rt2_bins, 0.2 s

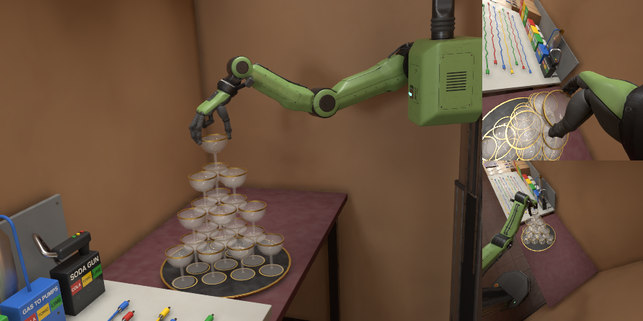R 730 4 427, 0 0 -100, 94 33 0, 78, tips 15 0 125, 24 93 126, 6 94 126, -10 43 56. Base. Camera 657 1489 774, 0 -96 -28, -100 2 -8

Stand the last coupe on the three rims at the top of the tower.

0 128 128 127 128 128 128 33 128 122 127 128 133 128 128 133 128 128 128 128 128 128 128
